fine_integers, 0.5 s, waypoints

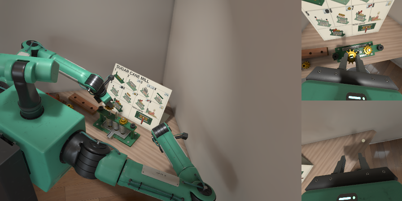R 488 -402 172, 29 -30 -91, -72 -69 0, 41. L 546 45 209, 38 -14 -92, -34 -94 0, 25. Base. Camera -395 -699 1443, 63 33 -71, 54 -84 8
48780,-40226,17232,26804,-11445,5833,4126,54621,4465,20854,29614,-5215,6219,2484,0,0,0

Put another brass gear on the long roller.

48771,-40230,17248,26807,-11446,5839,4126,55302,182,19708,29583,-5205,6268,3,-1,-1,4
